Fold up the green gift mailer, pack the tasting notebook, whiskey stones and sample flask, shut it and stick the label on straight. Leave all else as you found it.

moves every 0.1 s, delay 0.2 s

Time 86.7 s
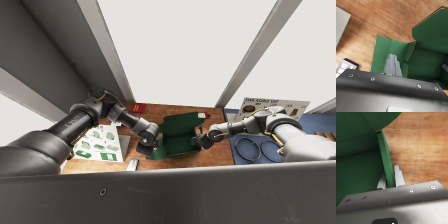C557 R552709325497593537598495519016e607604308 L470686310503592539598489519000e423592319

L471509494501500494500e429503471
L478517496501500494500e447504472
R501502500502500498500 L485525498501500494500e464510473
L495533500502501494500e481522472
L506541502502501495500e495534470
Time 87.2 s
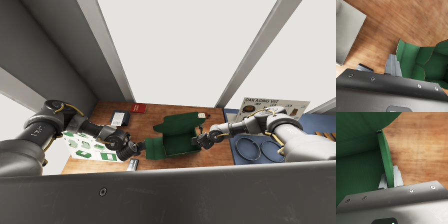C557 R552709325496593536598497519010e608604308 L455694307512591540596479519000e391596304

L508531502e502528478
L505514500e502513490
L503503500
hold
hold
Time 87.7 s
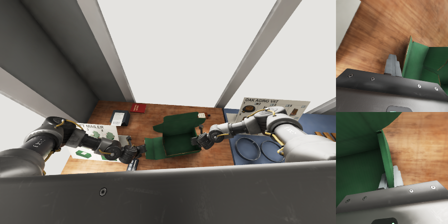C557 R552709325496593536598497519010e608604308 L457706308516590541595475518000e390606295

hold
hold
L501501500
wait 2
L506501502e501505496
L513500503500501500500e503509493
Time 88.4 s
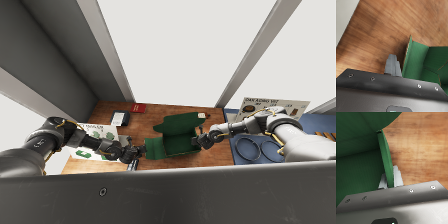C557 R552709325496593536598497519010e608604308 L457706308516590541595474518000e390607295

L516493503e504506497
L516486503
L517483504
L518483504
L519484504
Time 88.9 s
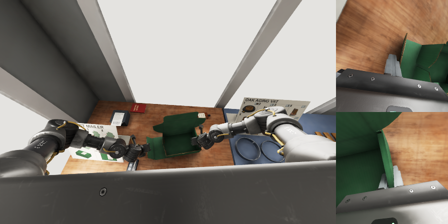C557 R552709325496593536598497519010e608604308 L465702310517590541595474517000e392609294

L520484503
L522484503499500503500
R501502501 L522485503499500505500
L514490502
L505496501
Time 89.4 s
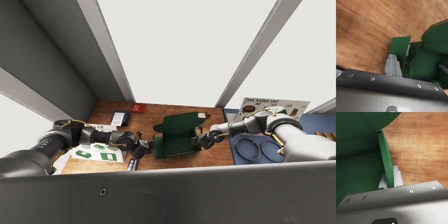C557 R552709325496593536598497519010e608604308 L475694311514590541596477517000e398611295

hold
L500500500500500500500
hold
hold
L493511498500500498500
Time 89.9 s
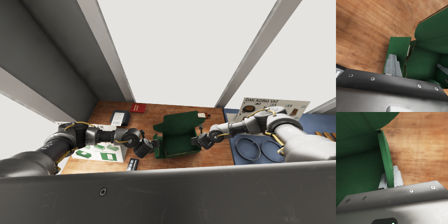C557 R552709325496593536598497519010e608604308 L477692312512591541596479517000e402615294

L485522497500500495500
L483525498
L487523499501501498500
L493520500
L499515500
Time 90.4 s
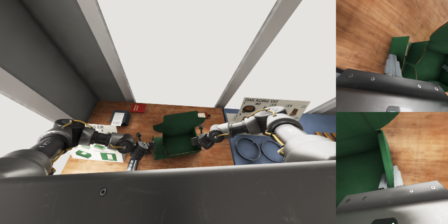C557 R552709325496593536598497519010e608604308 L471702311517590541595475517000e397611296

L505501501e504500503
L508485501e502497505
L513478502e503498503
L517478502499500502500e508504500
L521480503499500504500
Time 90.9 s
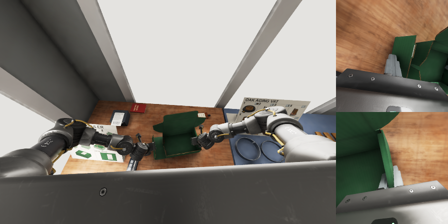C557 R552709325496593536598497519010e608604308 L473700311517590541595475517000e398611296

L523482504499500506500
L525484504499500507500
L526487504499500508500
L523492504499500507500e553526484
L521494504499500505500e544527473
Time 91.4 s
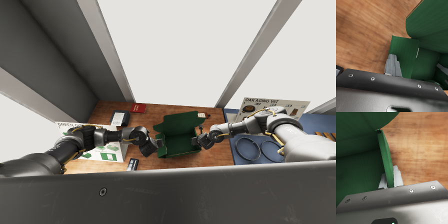C557 R552709325496593536598497519010e608604308 L483691313508591540597484517000e409619293

L516496503499500505500e537534452
L510499501499499505540e532530449
L506500500499499505540e526519465
L505500501499500505540e522511477
L501499501500500504540e515506484
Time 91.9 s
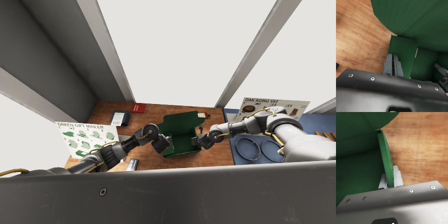C557 R552709325496593536598497519010e608604308 L493689315498593537598495518018e434637272

L497499500500500503534e506504488
L496499499500500502500e500502492
Le497501497
L498501500
hold
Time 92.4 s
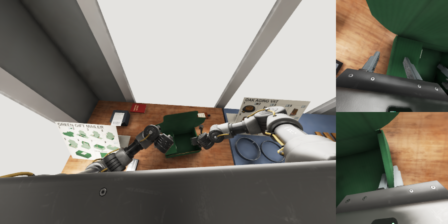C557 R552709325496593536598497519010e608604308 L492689314493593537598500518066e438639267

hold
L503507500
L507514500e489490527
L510514502e492489525
L513511503e500492518
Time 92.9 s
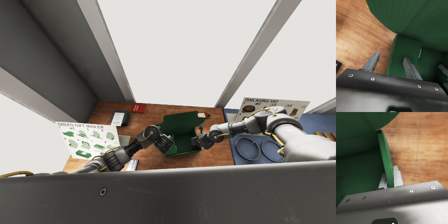C557 R552709325496593536598497519010e608604308 L493692314493593537598500518066e434637273

L514508503e505492515
L512508502500500500483e506493514
L505508501e501494512
L496510500500500500472
L493511499
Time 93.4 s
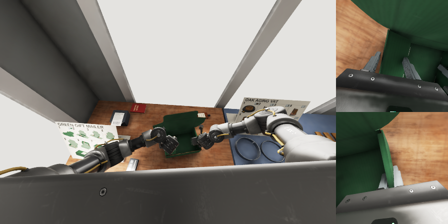C557 R552709325496593536598497519010e608604308 L499696316493592537598501518050e435633280

L495511498499500499490
L493511499499500500490
L493511499500500500482
L493508500
L494508500
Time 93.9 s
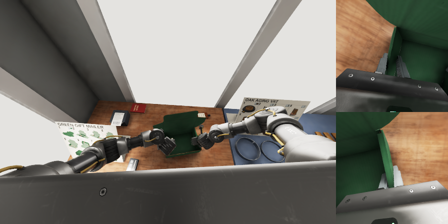C557 R552709325496593536598497519010e608604308 L495701315493593537598501518017e431631284

L495510500499500503494
L495513500498500506500
L496516500
L497517500
L497518500
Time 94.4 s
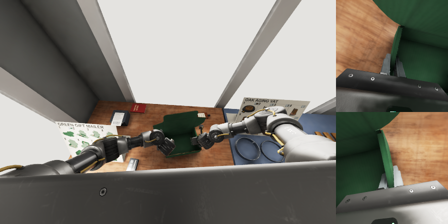C557 R552709325496593536598497519010e608604308 L494704315490593537598503518011e432630285

L497519500
L497518500
L497516501
L497514501
L497514501
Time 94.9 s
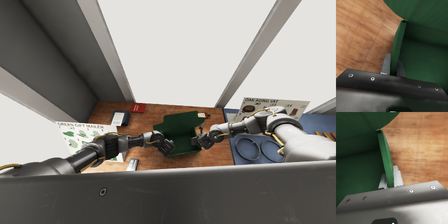C557 R552709325496593536598497519010e608604308 L494708315491593537598502518010e432629288

L497514501
L497514501500500504505
L497514501
L497514501
hold
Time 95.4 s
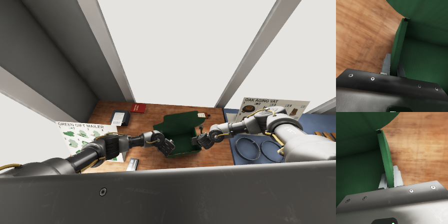C557 R552709326496593536598497519010e608604309 L494710315491593535598502518014e433629288

L497510502
L497505503
L497500503
L498499503
hold
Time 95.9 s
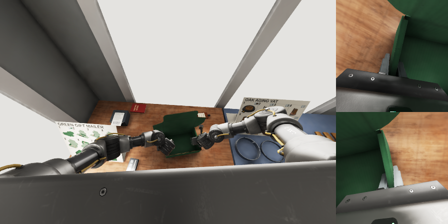C557 R552709325496593536598497519010e608604308 L493710314490594533598505517015e433629286

hold
L499501502
R500500501500500500500
hold
hold
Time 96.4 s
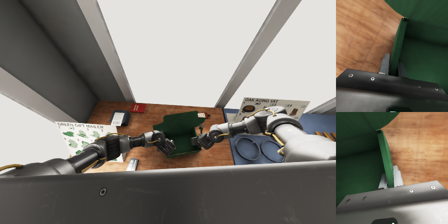C557 R552709325495593536598498519010e608603308 L493709314489593535598505518015e433629286

hold
R500501500501500499506 L499483500
R500498500502500498500 L500464500
R501482501503500497500 L501456501
R501465500 L500458500e514525448
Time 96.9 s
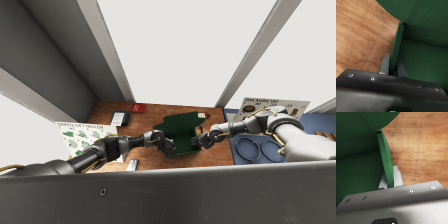C557 R552709324495593536598498519015e608603307 L493702314489593535598505518015e433632281

R500458500 L498468500e513518455
R500460500 L493478500502502501540e504510472
R500470501500500499500 L477483503505514499540e467503488
R501479502 L461486504507525497540e432493507
R507490501 L462490504506525497540e427479529
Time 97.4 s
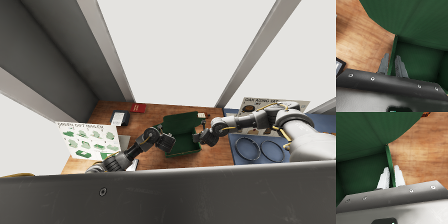C557 R551689325497592538598495519016e612596310 L489686315493592539600504509034e432640262

R515497501 L471492503504520498540e433464548
R521500500 L478493503503517498540e435450558
R525501501 L479494503502516498533e438441553
R529501501 L473492512501521498500
R534500501 L466486525501529496500
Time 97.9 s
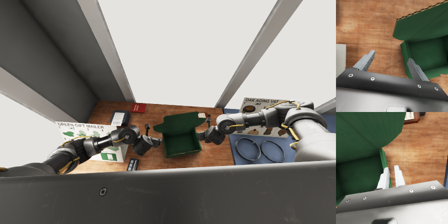C557 R559687325498592538598495519016e619592308 L475681316512588546597501474098e403626280

R526499501 L468481538500531495500
R514499500 L474479545499530496500
L477480549498530497500
L478480550498529497500e492461519
R501501501 L477481549498529497500
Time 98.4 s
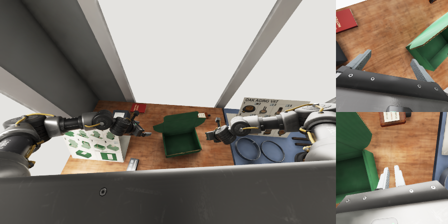C557 R572687326498592538598495519016e631587301 L459672336540586531566496425110e375592294

L475482547498529498500
L471487546499529502500
L467494545501529507500
L463502543503527512500
L463508539504525515500
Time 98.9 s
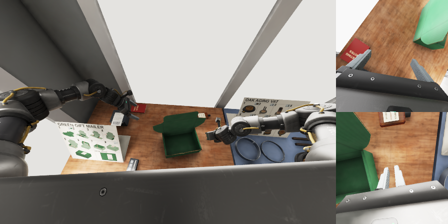C557 R572687326498592538598495519016e631587300 L443664362548588504517495402110e384575310

L472507528504518512500
L485503514503509507500
L493503503
L497502500
hold
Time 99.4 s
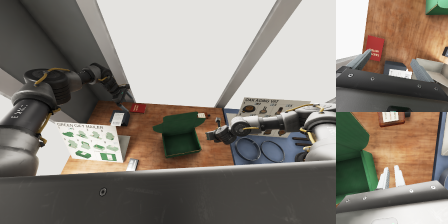C557 R572687326498593538598495519016e631587300 L430666374533594497491500400110e401570320

hold
hold
hold
hold
R500499499
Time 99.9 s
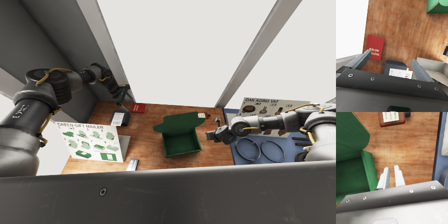C557 R572687326498593538598495519016e631587300 L430667374533594497491500400110e401570320

hold
R501500499
hold
hold
L499500499
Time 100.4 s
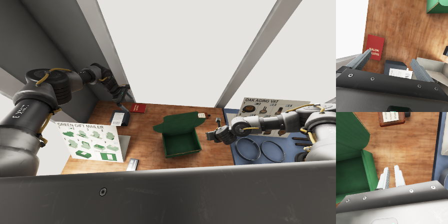C557 R572687326498593538598495519016e631587300 L430667374533594497491500400110e401571320

L498499498 B501500498
R501500499 L498499497 B502500496
R503500499500501500500 L497500496 B503500494
R504500498 L496500494500499500500 B504500491
R504500498500501500500 L495500492 B505500489
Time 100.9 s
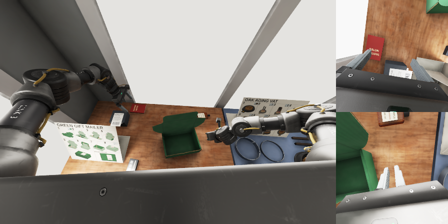C557 R573687325498593538598495519016e632587300 L430667373533594498491501400110e399570320

R504500497500501500500 L492500490500498500500 B506500487
R503500497500501500500 L489500488500498500500 B507500486
R502500498500501500500 L487500486500498500500 B507500484
R502500499500501500500 L486500484499497500500 B508500482
R503500498 L485500482500497500500 B509500481
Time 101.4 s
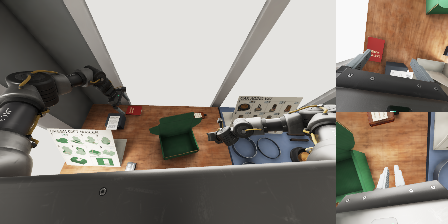C557 R574687324499593538598495517016e633586298 L425667367533595499494501400110e389569315

R503500498500501500500 L484500481500497500500 B510500480
R502500498 L482500479500496500500 B510500478
R502499498 L481500478500496500500 B511500477
R502500498 L480500476500496500500 B511500477
L480500475499496500500 B511500476
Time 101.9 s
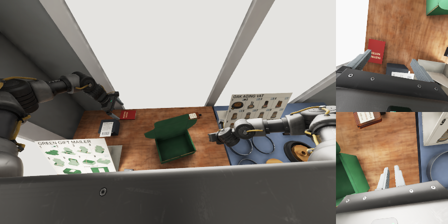C557 R576687323499593538599495515016e634586297 L416667356532595501501501400110e375569305

R501500500500501500500 L480500475499496500500 B511500476
L480500475500495500500 B511500477
L480500473500495500500 B511500477
L480500473500496500500 B510500477
R499499500 L481500474500496499500 B510500478
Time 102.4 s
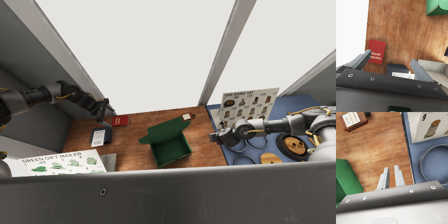C557 R576687323499593538599495515016e634586297 L405667342532595503510500400110e362568291

R499500500500499500500 L483500474500495499500 B510500480
R498500501 L483500474500495500500 B510500480
L484500477500496500500 B509500481
R499500502 L486499479500497500500 B508500483
R498500502500499500500 L487499479500497500500 B507500485
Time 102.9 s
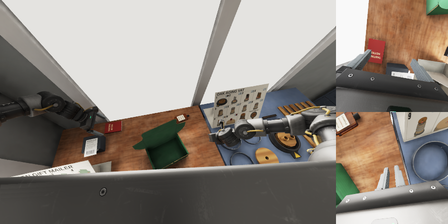C557 R576687323499593538599495515016e634586298 L396667329532595506518501402110e353566277

R497500502 L488500480500496500500 B506500487
R497499501 L489500482 B505500489
R497499502500499500500 L491500485500497500500 B504500492
R496500502 L493500488 B503500494
R496500502500499500500 L494500490499498500500 B502500496
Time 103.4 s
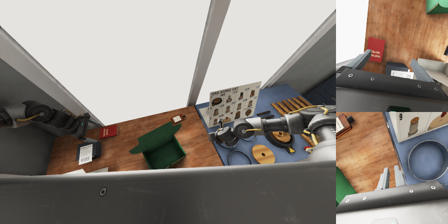C557 R574687324498593538598495517016e633586298 L389667318531595509524501403110e348564266

R497500502 L495500493 B501500497
R498500502500499500500 L496500495500499500500
R498500502 L498500497
R497500501 L498500497
hold
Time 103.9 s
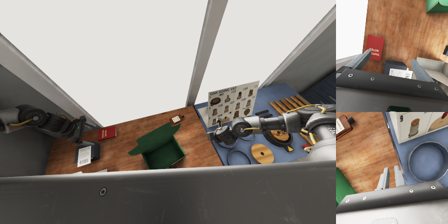C557 R573687326498593538598495519016e632587300 L387667314531595509527500404110e346563262

R499500501 L499500499500499500500
L500499500
hold
hold
L499503502
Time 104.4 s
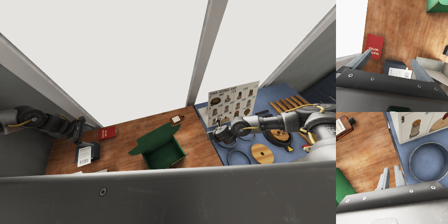C557 R572687326498593538598495519016e631587300 L386667314531595509527500404110e346563261

L494519514
L489536526
L487546532
L487546533
L488543531
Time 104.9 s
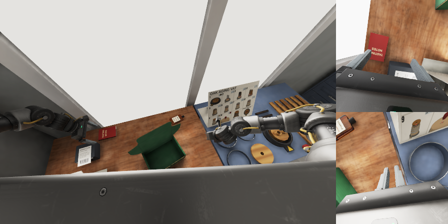C557 R572687326498593538598495519016e631587300 L383677322531595509527500404110e349568268

L489538527
L492525517
L496512508
hold
L500501501500501500500
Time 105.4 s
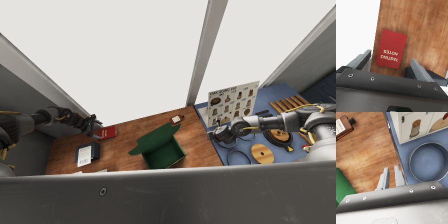C557 R572687326498593538598495519016e631587300 L377696335531595509527500404110e364584285

hold
hold
L504512501
L509525503500501500500
L511528503
